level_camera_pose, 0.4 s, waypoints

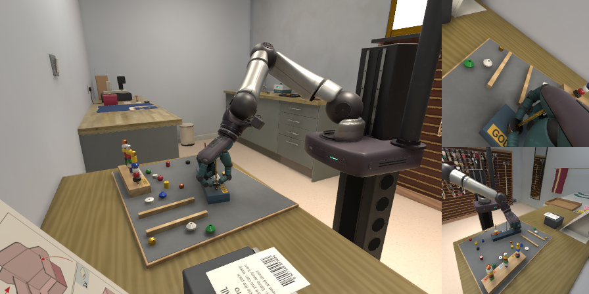R -20 292 582, 5 99 -9, -88 0 -48, 9, tips 18 29 107, 18 63 108, 6 45 64, -10 42 58, -22 41 52. Base. Camera 334, -1 30 96, 100 2 0
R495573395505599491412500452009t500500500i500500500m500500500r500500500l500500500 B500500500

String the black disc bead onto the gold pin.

R495572396505599491413500451007t500501499i500499499r501500500l501499501
